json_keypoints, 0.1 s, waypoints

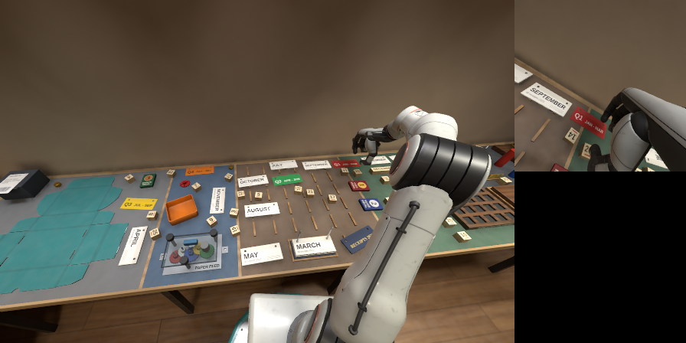R 729 -292 856, -1 2 -100, 100 6 -1, 34, tips 22 28 162, 22 105 163, 9 62 105, -14 57 94, -30 55 84. Base. Camera 24 158 1433, 72 3 -69, 3 -100 0
{"arm": {"points": [731.1, -293.9, 975.9, 702.2, -293.5, 856.3, 756.3, -290.1, 855.6], "thumb": [21.8, 27.7, 162.2], "index": [22.0, 104.6, 163.4], "middle": [8.7, 61.7, 105.0], "ring": [-14.1, 56.9, 93.7], "little": [-30.1, 55.3, 84.4]}, "base": [0.0, 0.0, 0.000]}

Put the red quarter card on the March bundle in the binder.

{"arm": {"points": [781.0, -323.0, 965.1, 754.2, -323.3, 845.0, 808.2, -320.3, 845.1], "thumb": [22.1, 27.6, 162.0], "middle": [8.8, 61.5, 104.8], "ring": [-14.3, 57.1, 92.9], "little": [-30.4, 55.2, 84.7]}, "base": [0.5, -0.4, 0.000]}
